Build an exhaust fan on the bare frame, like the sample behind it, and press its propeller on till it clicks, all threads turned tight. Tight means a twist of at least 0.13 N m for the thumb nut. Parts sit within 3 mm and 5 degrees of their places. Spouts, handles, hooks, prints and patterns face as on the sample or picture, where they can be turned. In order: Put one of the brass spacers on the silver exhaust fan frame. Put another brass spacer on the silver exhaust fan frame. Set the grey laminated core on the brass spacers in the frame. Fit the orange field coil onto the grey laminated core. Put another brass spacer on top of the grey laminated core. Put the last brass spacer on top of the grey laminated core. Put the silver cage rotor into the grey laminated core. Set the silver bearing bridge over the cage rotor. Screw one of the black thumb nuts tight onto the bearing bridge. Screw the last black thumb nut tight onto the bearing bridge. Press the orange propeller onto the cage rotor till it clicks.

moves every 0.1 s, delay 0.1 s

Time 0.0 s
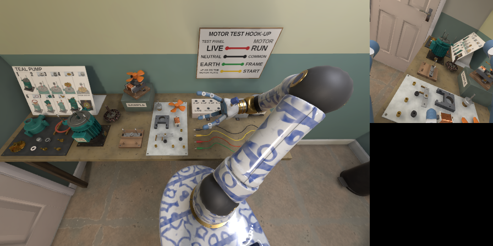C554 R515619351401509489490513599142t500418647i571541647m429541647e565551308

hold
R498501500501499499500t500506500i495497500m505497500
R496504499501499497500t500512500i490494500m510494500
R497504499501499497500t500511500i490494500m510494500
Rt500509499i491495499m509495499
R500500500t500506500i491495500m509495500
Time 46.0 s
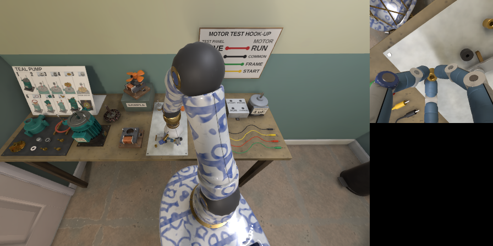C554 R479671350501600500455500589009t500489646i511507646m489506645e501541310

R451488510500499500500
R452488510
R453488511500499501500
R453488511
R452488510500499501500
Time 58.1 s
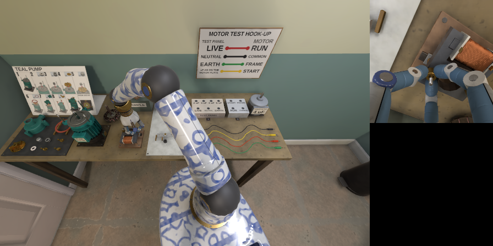C554 R430671366502600500400502501010t500486646i512506646m489506646e482561326

Rt500498500i501500500m499501500
Ri501500499
hold
hold
hold
R500489500
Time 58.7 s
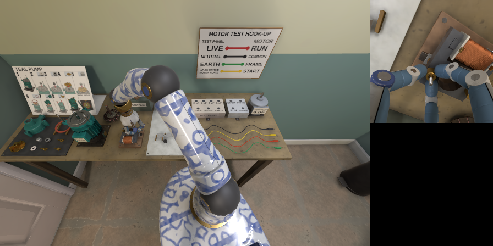C554 R430671366502600500400502501013t500484646i513506645m488507646e482561326

R501477500t500501499
R502465503t500501500i501501501m498501500
R504458509t500498501i502502501
R512466525500501500500t500499501i501502501
R519480540i500501501m499500501
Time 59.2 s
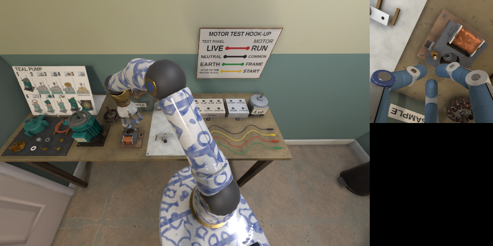C554 R432653371501600501400501501016t500484646i514508646m487508646e488556323

R522490548499501500500
R523495549500502500500
R524497549500502500500
R524497549500502500500
R523497550
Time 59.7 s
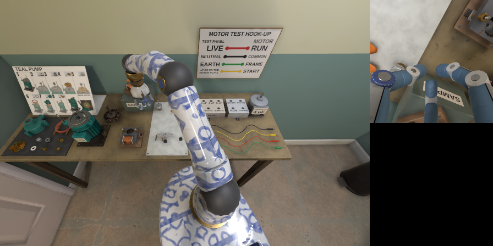C554 R445649398501600499400501505016t500484646i514508647m486508647e492566335

R523499548501501501500
R521506543501502501500
R517514536
R509519521
R503520508
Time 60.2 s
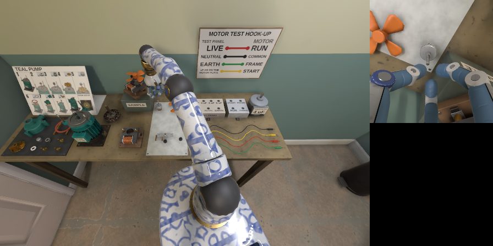C554 R455655418500600499400500506016t500484646i514508647m486508647e493585347

R501513502
R500507500
R500503500
hold
hold
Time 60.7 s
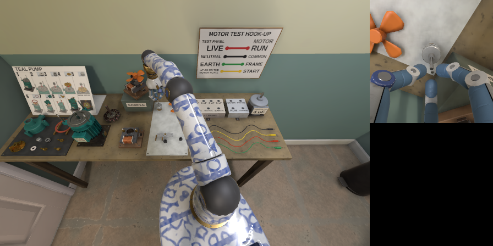C554 R456659419500600500400500506016t500484646i514508647m486508647e493586347

hold
R500508500
R500516500
R500518500
R500515500
R500510500
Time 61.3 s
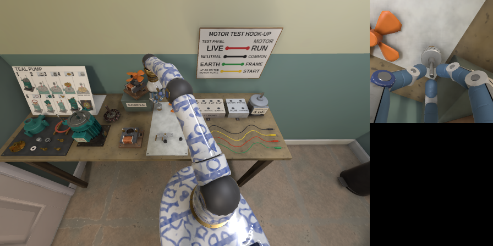C554 R455665419500600500400500506016t500484646i514508647m486508647e493589348

R500506500
hold
hold
Rt500502501i497498500m503498500
Rt500504501i495497500m505497500
Rt500505500
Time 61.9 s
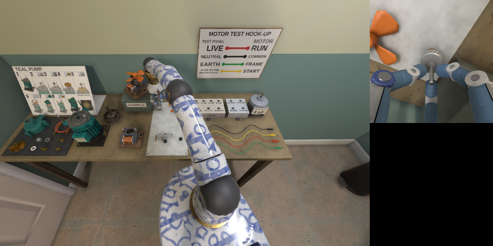C554 R455668419500600500400500506014t500485647i513507647m487507647e493589348

Rt500502499i498499499m503499499
Rt500506497i493496496m507496496
Rt500502499i497499499m503498499
Rt500505498i493496497m506496497
Rt500508496i490494494m510494494
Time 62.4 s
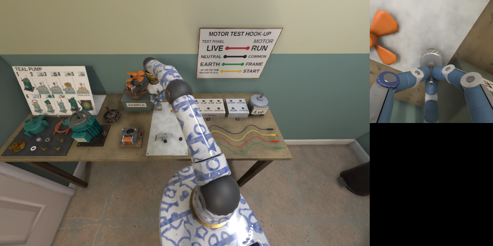C554 R455668419500600500400500506004t500490646i509505646m492504646e493589348

Rt500509496i488493493m512494493
Ri489494493
hold
Ri490494494m510494494
Rt500507496
R500498499t500506497i491495495m509495495
R500490499i492495495m508495495
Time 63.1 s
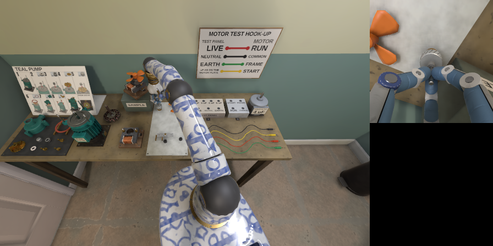C554 R455668419500600500400500506001t500491646i507504646m493504646e493589348

R500478500
R500464500
R500453499t500505497m508496495
R498449497
R494452491
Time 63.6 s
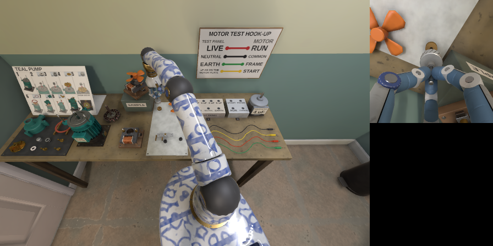C554 R455650419500600500400500506002t500490646i508504646m493504646e492583346

R485468477500499500500t500506497m509496495
R477485463t500508496i490494494m510495494
R473497455499499499500m511494494
R472502454499498499500i489494493
R472503455
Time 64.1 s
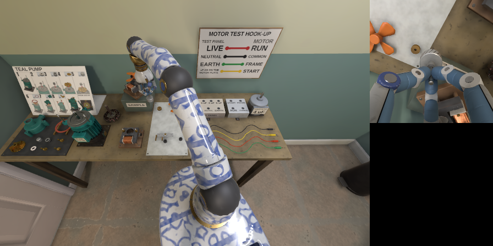C554 R444639402501600500400501505001t500491646i508504646m493504646e490566334

R472502455500499501500i490494494m510495494
R471502455500498501500
R472503455499498500500
R473505456t500507497i491495495m509495495
R474508460499499500500
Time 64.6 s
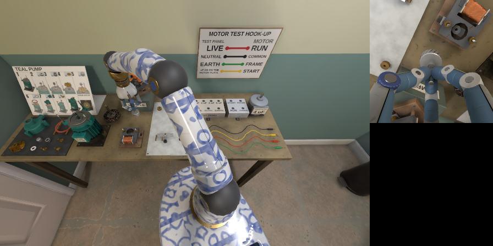C554 R428642377501600500400501502001t500491646i508504646m493504646e486557323

R482518471
R490528484t500506497i492495495m508496495
R496528493t500505498i493496496m507496496
R499521498t500504498i494496496m506497496
R501513500i494496497
